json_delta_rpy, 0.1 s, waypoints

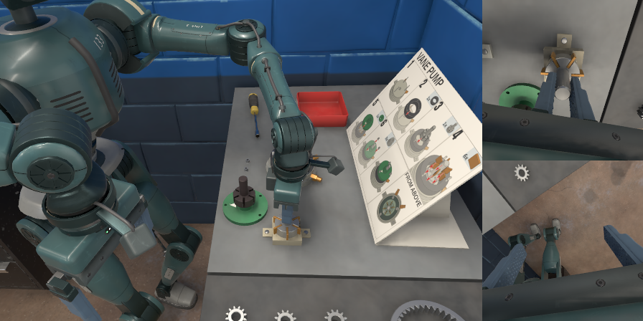R 385 -287 244, 0 0 -100, 0 -100 0, 110. L 531 21 72, 0 -1 -100, 14 -99 1, 19. Base. Camera 639 -440 636, -31 69 -66, 93 37 -6

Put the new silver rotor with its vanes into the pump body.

{"right": {"position": {"x": -0.2, "y": 0.0, "z": 0.3}}, "left": {"position": {"x": -0.1, "y": 1.1, "z": 23.0}, "rotation": {"roll": -0.3, "pitch": -0.1, "yaw": -0.4}, "grip": 0.00}, "base": {"forward": 0.2, "left": 0.8, "turn_left": 0.0}}
